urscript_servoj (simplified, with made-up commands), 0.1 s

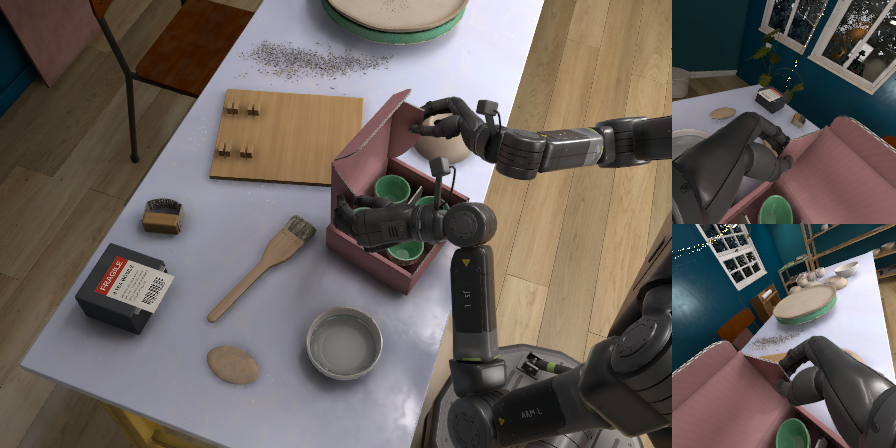R joints 33 23 -52 119 -24 -93 135, 523 -113 184, 79 35 -50, 41 -91 0, 2, tips 14 40 123, 23 57 125, 6 57 126, -10 42 56, -22 41 51. L joints 22 12 -39 118 -31 -86 121, 523 107 184, 79 -36 -50, -41 -91 1, 2, tips 14 -39 123, 24 -56 126, 5 -56 126, -10 -42 56, -22 -41 51. Torso joints 286. Base. Camera 193 682 1114, 29 -47 -83, -82 -57 4
right: servoj([0.5719, 0.4044, -0.9030, 2.0733, -0.4126, -1.6238, 2.3574])
right: rq_move(250)
right: set_thumb([0.014, 0.040, 0.123])
right: set_index([0.023, 0.057, 0.125])
right: set_middle([0.006, 0.057, 0.126])
right: set_ring([-0.010, 0.042, 0.056])
right: set_little([-0.022, 0.041, 0.051])
left: servoj([0.3911, 0.2137, -0.6790, 2.0656, -0.5493, -1.5025, 2.1146])
left: rq_move(249)
left: set_thumb([0.014, -0.039, 0.123])
left: set_index([0.024, -0.056, 0.126])
left: set_middle([0.005, -0.056, 0.126])
left: set_ring([-0.010, -0.042, 0.056])
left: set_little([-0.022, -0.041, 0.051])
set_torso([0.286])
set_base([0.000, 0.000, 0.0000])

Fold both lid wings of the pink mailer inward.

right: servoj([0.5816, 0.3675, -0.9224, 2.0588, -0.4310, -1.6425, 2.3548])
right: rq_move(240)
right: set_thumb([0.013, 0.038, 0.123])
right: set_index([0.022, 0.057, 0.124])
right: set_middle([0.006, 0.061, 0.126])
right: set_ring([-0.010, 0.043, 0.056])
right: set_little([-0.021, 0.040, 0.051])
left: servoj([0.4187, 0.2054, -0.7269, 2.0514, -0.5572, -1.5301, 2.1385])
left: rq_move(239)
left: set_thumb([0.014, -0.035, 0.124])
left: set_index([0.023, -0.057, 0.125])
left: set_middle([0.006, -0.060, 0.126])
left: set_ring([-0.010, -0.042, 0.057])
left: set_little([-0.021, -0.041, 0.051])
set_base([0.000, 0.000, 0.0001])
